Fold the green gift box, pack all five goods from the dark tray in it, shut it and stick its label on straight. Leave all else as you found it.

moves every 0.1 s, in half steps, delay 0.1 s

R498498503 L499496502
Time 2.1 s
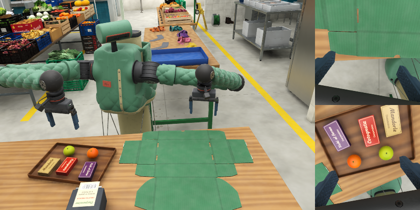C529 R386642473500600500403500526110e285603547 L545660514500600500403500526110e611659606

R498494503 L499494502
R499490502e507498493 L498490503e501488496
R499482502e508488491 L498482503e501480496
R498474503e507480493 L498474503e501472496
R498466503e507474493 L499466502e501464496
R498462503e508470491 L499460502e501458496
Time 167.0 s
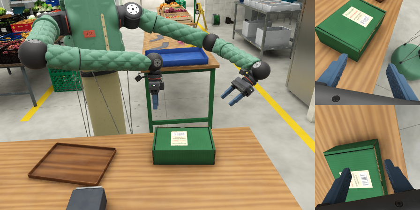C529 R486645510498597475507525597060e369562487 L572644514423561480475500597070e577603646

hold
hold
hold
hold
hold
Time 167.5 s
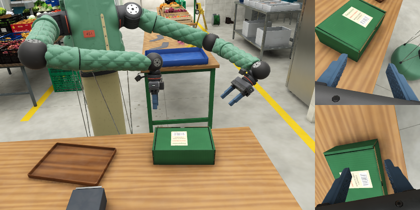C529 R486645510498597475507525597060e369562487 L572643514423561480475500597070e577603647

hold
hold
hold
hold
hold
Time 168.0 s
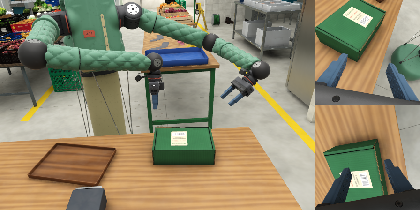C529 R486645510498597475507525597060e369562487 L572643514423561480475500597070e577603647

done
